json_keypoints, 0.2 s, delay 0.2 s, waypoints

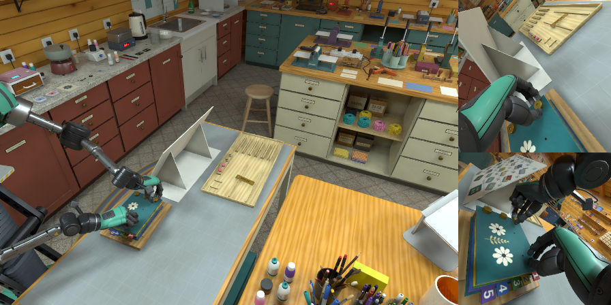R 517 75 81, 32 28 -91, 66 62 42, 2, tips 15 39 124, 23 56 126, 6 56 126, -10 40 66, -21 39 60. L 557 217 80, 0 1 -100, -36 -93 -1, 12, tips 14 -33 124, 24 -61 126, 6 -59 124, -9 -40 59, -21 -40 54. Base. Camera 988 -568 977, -12 78 -61, 99 16 1
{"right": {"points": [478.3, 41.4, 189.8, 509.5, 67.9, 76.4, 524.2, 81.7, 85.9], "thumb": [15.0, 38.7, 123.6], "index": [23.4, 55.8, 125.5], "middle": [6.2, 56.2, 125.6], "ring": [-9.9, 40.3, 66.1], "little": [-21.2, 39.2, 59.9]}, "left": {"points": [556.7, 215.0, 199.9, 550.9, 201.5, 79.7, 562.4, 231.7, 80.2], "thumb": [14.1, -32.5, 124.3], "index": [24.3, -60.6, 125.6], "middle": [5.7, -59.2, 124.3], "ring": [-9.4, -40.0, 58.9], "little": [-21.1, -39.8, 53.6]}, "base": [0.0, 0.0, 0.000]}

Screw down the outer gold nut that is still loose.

{"right": {"points": [480.1, 40.8, 182.9, 505.2, 62.1, 66.1, 529.3, 84.5, 80.9], "thumb": [14.2, 25.6, 127.0], "index": [23.4, 55.1, 125.5], "middle": [6.2, 55.5, 125.5], "ring": [-10.0, 40.6, 65.7], "little": [-21.0, 38.4, 58.7]}, "left": {"points": [559.3, 215.7, 197.7, 551.5, 210.8, 77.6, 566.9, 223.9, 77.8], "thumb": [16.5, -45.7, 120.1], "index": [22.7, -52.7, 122.8], "middle": [5.9, -56.1, 123.2], "ring": [-10.4, -41.0, 56.9], "little": [-21.1, -40.8, 52.3]}, "base": [0.0, 0.1, 0.000]}
